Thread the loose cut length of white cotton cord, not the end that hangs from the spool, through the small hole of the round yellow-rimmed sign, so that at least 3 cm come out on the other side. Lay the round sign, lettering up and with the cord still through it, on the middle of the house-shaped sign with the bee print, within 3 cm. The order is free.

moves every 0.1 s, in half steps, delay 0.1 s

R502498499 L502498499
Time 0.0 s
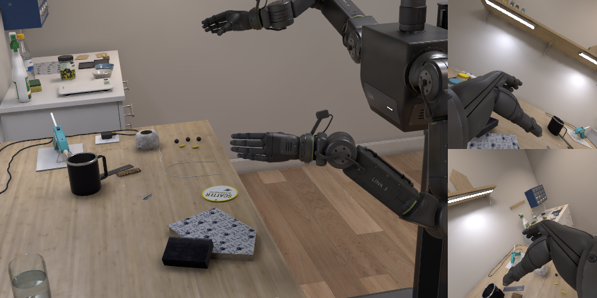C521 R486576690414534462455485588080t513490603i518589604m503590605r489590602l476588586e576562748 L507618567427518566568532566080t513510603i518411604m503411605r489410602l476412586e616662546

Rm500499500
Ri498500500m500484499r500491501l500498501
Ri496500500m500463488r500464495l502480506
Ri496500500m501453468r502446473l505455497
Ri497500500m502465463r502457456l506449473
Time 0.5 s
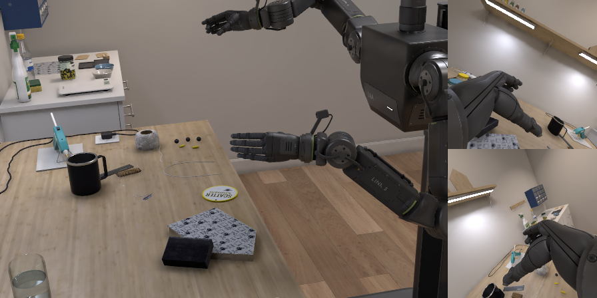C521 R486576690414534462455485588064t513490603i514589604m504545584r490542587l480553589e576562748 L507618567427518566568532566080t513510603i518411604m503411605r489410602l476412586e616662545

Rl503468461
Rm501496489l502490471
Rm500499494
Rr500500496l501500495
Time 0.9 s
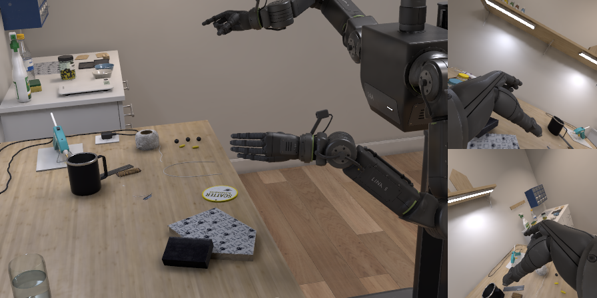C521 R486576690414534462455485588060t513489603i513589604m505536564r491533559l482532554e576562748 L507618567427518566568532566080t513510603i518411604m503411605r489410602l476412586e616662545

R502500503497502499500m500500497r500501497l500500496
R499506520486506497500r500501497l500501498e504512507
R491520547468514495500l500500499e510530515
R481540576444524489500e514552524 L503500501
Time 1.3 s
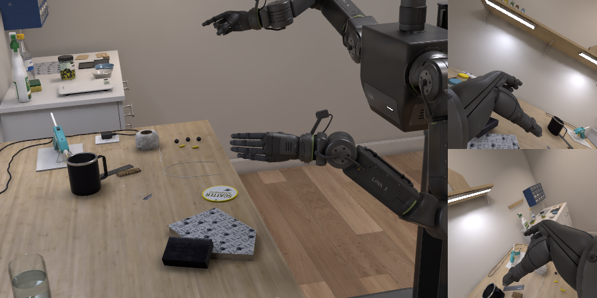C521 R486578694413532462458493590060t513489603i513589604m505536563r491534556l482533551e577564749 L507618567427518566568532566080t513510603i518411604m503411605r489410602l476412586e616662545

R476568596421534486500e515572529
R470598602398540482500e512592528
R468628587381546477500e499612523
R463656556370548472500e479620512
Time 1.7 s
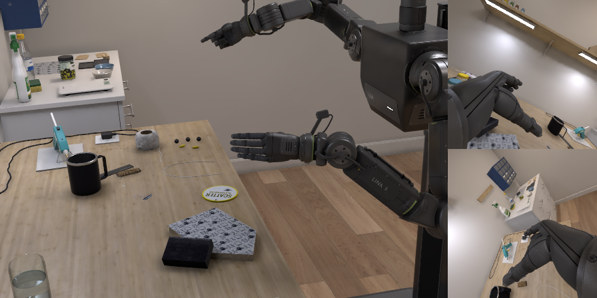C521 R480593711408520467480548586060t513489603i513589604m505536563r491534556l482533550e579580754 L507618567427518566568532566080t513510603i518411604m503411605r489410602l476412586e616662545

R460674508367548467500e460630498
R458680456368544462500e439626478
R458668403377538458500e421612462
R464646365394532454500e409590448
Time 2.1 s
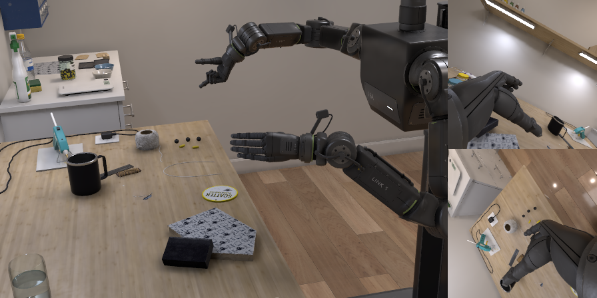C521 R472624708404518478513596525060t513489603i513589604m505536563r491534556l482533550e570601752 L507618568427518566568532566080t513510603i518411604m503411605r489410602l476412586e616662546

R471616348411526454500e405566439
R481588348430522458500e412544439
R489562367449516464500e423522444
R495540397466510472500e442514454
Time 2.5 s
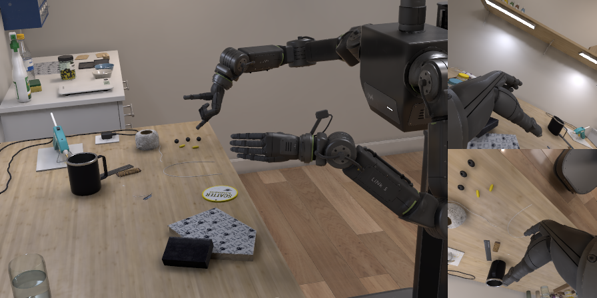C521 R467643680408534480539588473060t513489603i513589604m505536563r491534556l482533550e555611741 L507618567427518566568532566080t513510603i518411604m503411605r489410602l476412586e616663546

R499522435480506482500e461504468
R502510467489502491500
hold
hold
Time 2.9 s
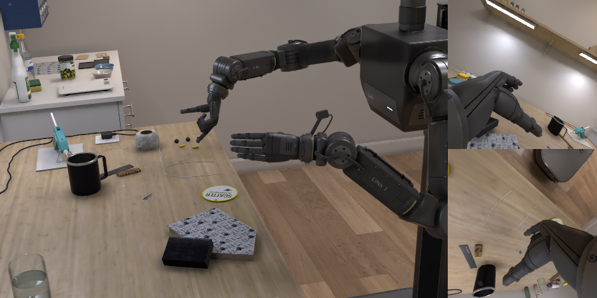C521 R467646674410539479544584466060t513489603i513589604m505536563r491534556l482533550e550611738 L507618567427518566568532566080t513510603i518411604m503411605r489410602l476412586e616662546

hold
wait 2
R504496499
hold
hold
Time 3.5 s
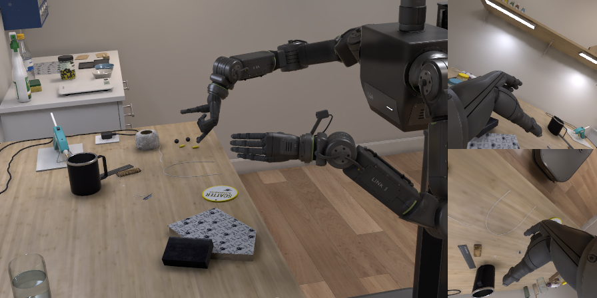C521 R467645674410539479544583467060t513489603i513589604m505536563r491534556l482533550e550611738 L507618567427518566568532566080t513510603i518411604m503411605r489410602l476412586e616662546

hold
R501500497499506496500t500502501i500498501 L498506508491504504500t500498501i500502501m500502500r500502500l500501501
R501502494496512491500t500507501i500493501 L491512518482508510500t500493501i500507501m500508500r500508500l500506503
R499504491492518484500t500510498i500489496 L482520534471516515500t500489501i500512501m500512500r500512500l500509504
R498508489488522479500t500512494i500488491 L475528546460520520500t500488500i500512500m500512500r500512500
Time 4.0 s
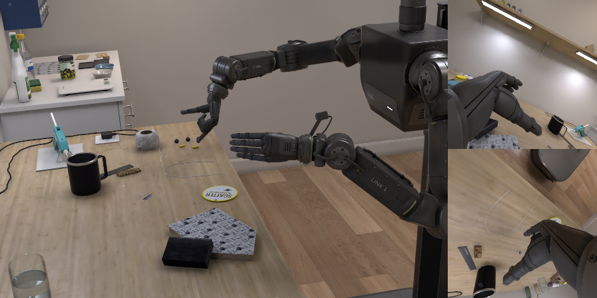C521 R467646673411543483546581462052t512494604i513581606m505536563r491534556l482533550e549612736 L506620571429520568569541560072t513504605i518419606m503418605r489418602l476418589e615661543

R497510488485528474500i500491488 L471536556450526522500t500488500i500511500m500512500r500512500l500506503
R495512486484534470500i500491489 L466542567442528525500t500488500i500511500m500512500r500512500l501508502
R494514485481538465500i500490494 L463544571437532528500t500495500i500502500m500501500r500507500l501509502
R492516484480542463500t499496490i501490498 L463546574434532531500t500492500i500504500m500501500r500505500l500508501
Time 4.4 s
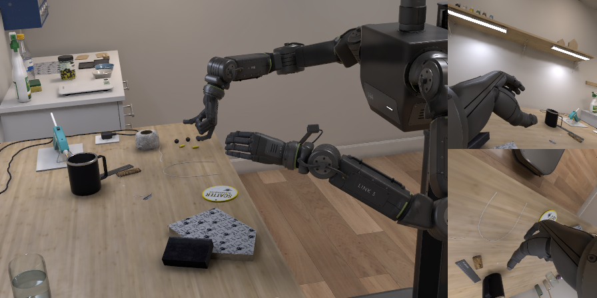C521 R466649671418557495550567446031t514508604i513567592m505536563r491534556l482533550e545614732 L500627582437533570568567530046t513490605i518431606m503431605r490432602l477428592e608653531

R492516484479542461500t499500488i501490500 L463548574434532531500t500497500i500503500m500504500l500503500
R492516484479544461500t500508491i501494500e472502466 L463548574434532531500i500503500m500503500l500502500
R492516484479544461500t501511494i501495499e471492469 L463548574433534529500
R492516484479544461500t501510497i501496499e473492468 L465546572433534529500t500499500i500502500m500501500
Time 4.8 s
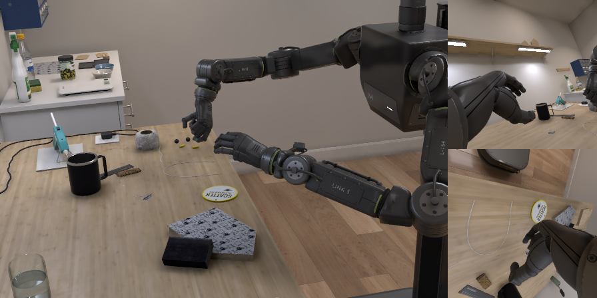C521 R465652669432573505547550427024t513511592i514558592m505536563r491534556l482533550e540614726 L493635594441547566558581493041t513487605i518433606m503432605r490434602l477431592e592639522

R492516484479542461500t501510499i500496500e474488469 L465546572433532529500t500494499i500504499m500502499
R490516485477542462500t501509500e476492468 L465546572433532529500t500498500i500501500m500501500
R491516487477542462500t500502500i500499500 L464546575433532529500t500502500i500499500m500501500
R489518488479544461500t500499499i501496498m500500498r500500498l500500498 L464544575431534530500
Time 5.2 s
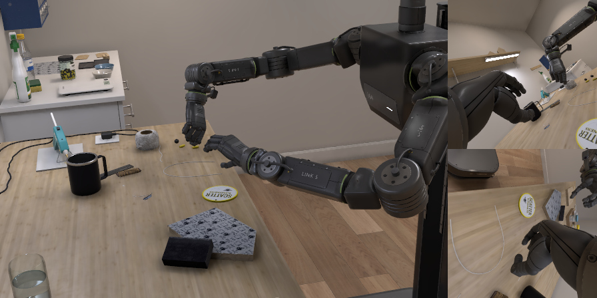C521 R463656666456589510533526409009t514523591i515554592m505536562r491534556l482533550e536613721 L486645608444563554535577446037t513485604i518435605m503434605r490434602l477432592e574625524

R491520487479542461500t500500499i500499500m500501500r501500500l501500500 L467544576431534530500
R489522488480540463500t500501500r500500501 L466544574431532530500t500501500
R492528488480538467500t500502500i500499500m500501500r500501500l501500500 L468548570434530528500
R492534488481534469500i500501500m500500501r499500500l500500501 L467550566437530528500
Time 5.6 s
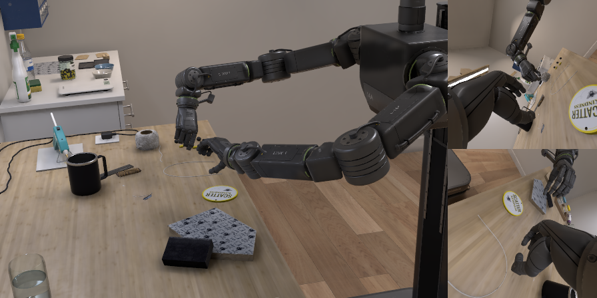C521 R462661664480598506513508401009t514523590i515553591m505537562r492534555l483533550e533615714 L479654621440571537509552415040t513487604i518434605m503434605r490434602l477432592e557610536

R492544488485530474500t500501500i500499500m500499500l499500500 L472554558443528527500
R492550488487526477500t500502500i500502500m500499501 L475558548448524523500
R494552487490520482500i500501500 L480564535457520519500
R495550489494516487500r501500500l501500500 L487566523466516514500
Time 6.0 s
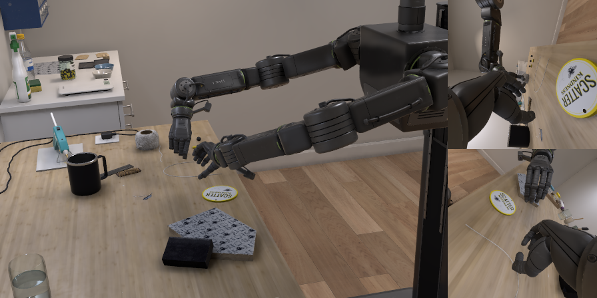C521 R461669662495600499497499400007t514525590i515554591m505536563r491534555l482533550e531618708 L474665630434572524488522403040t513487604i518434605m503434605r490434602l477432592e547604551

R496542491496510491500l501500500 L492560513475512510500
R497534492497508495500 L496548508481508508500
R501520494 L498530504
R502508496500502500500 L501512502495502503500
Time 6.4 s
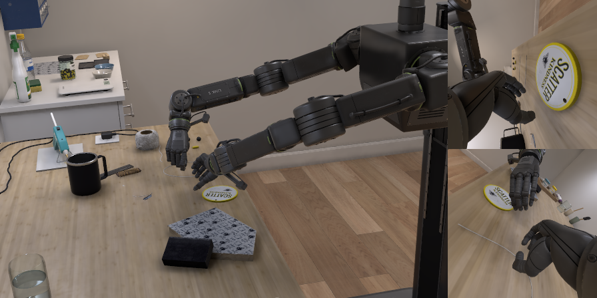C521 R460676661500600497491496400007t514525590i515554591m505536563r492534555l482533550e530621703 L472674631432571519482509402040t513487604i518434605m503434605r490434602l477432592e545606559

hold
hold
R504498499
hold
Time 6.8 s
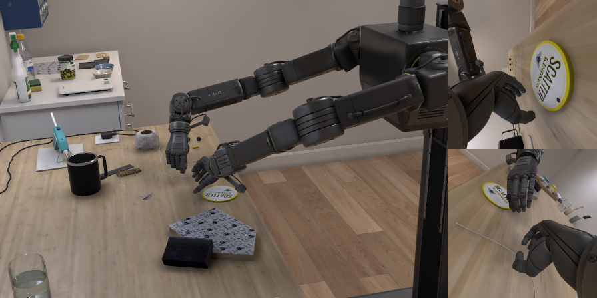C521 R460677661500600497491497400007t514525590i515554591m505536563r492534555l482533550e530621702 L472675632432571519481508402040t513487604i518434605m503434605r490434602l477432592e545607559

hold
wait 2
L503498498
R503496498 L505498497
hold
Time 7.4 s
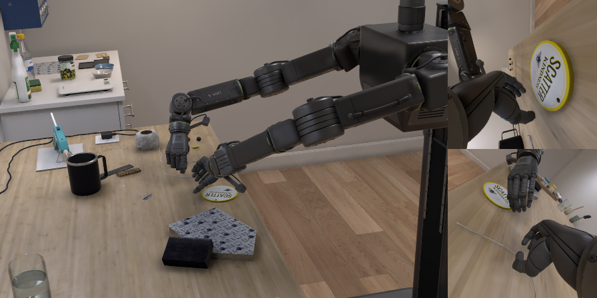C521 R460677661500600497491497400007t514525590i515554591m505536563r492534555l482533550e530621703 L472675631432571519481508402040t513487604i518434605m503434605r490434602l477432592e545607559

L503496498
hold
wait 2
L503500498
L506504498
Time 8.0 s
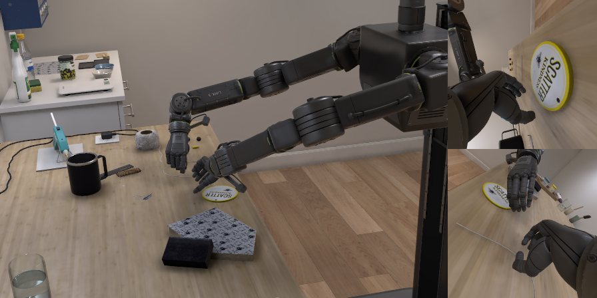C521 R460677661500600497491497400007t514525590i515554591m505536563r492534555l482533550e530621703 L472675631432571519481508402040t513487604i518434605m503434605r490434602l477432592e545606559

L508508497
L508510497
L506508498
L504506499
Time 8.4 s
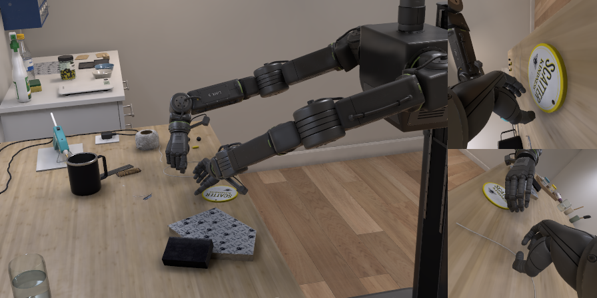C521 R460677661500600497491497400007t514525590i515554591m505536563r492534555l482533550e530621703 L473676631432571519481508402040t513487604i518434605m503434605r490434602l477432592e546608559

L502506499
L502506499
L502506499
L504504499
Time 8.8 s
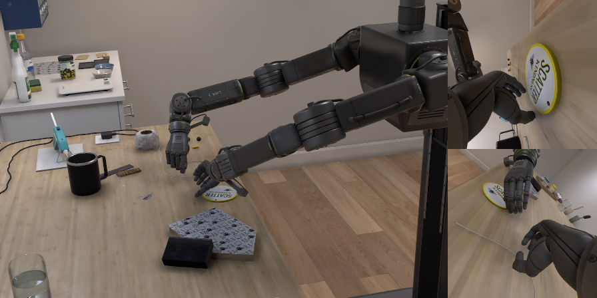C521 R460677661500600497491497400007t514525590i515554591m505536563r492534555l482533550e530621703 L473678631432571519481508402040t513487604i518434605m503434605r490434602l477432592e546609559

L504504499
L504506499
L502506499
L502498499
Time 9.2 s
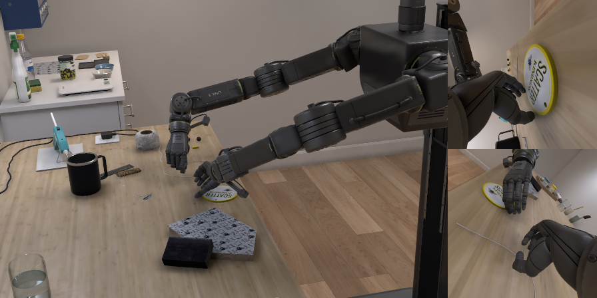C521 R460676661499600497491497400007t514525590i515554591m505536563r492534555l482533550e530621702 L473678631432570519481508402040t511487604i517434605m503434605r490434602l477432592e546610559

hold
Lt502500500
Lt502500500
hold
Lt503500501
